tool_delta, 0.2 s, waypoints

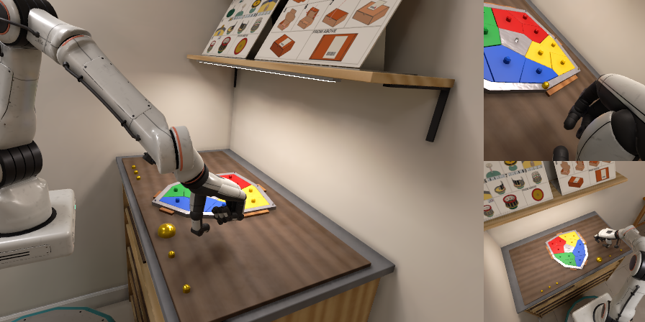R -37 426 657, 4 100 3, 66 -5 75, 16, tips 25 40 154, 24 93 157, 9 62 105, -14 58 93, -30 55 85. Base. Camera 482, 3 33 94, 100 -9 0

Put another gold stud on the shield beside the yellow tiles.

R470448499501501496499t500500500i500500500m500500501r500500499l500500500 B500500500
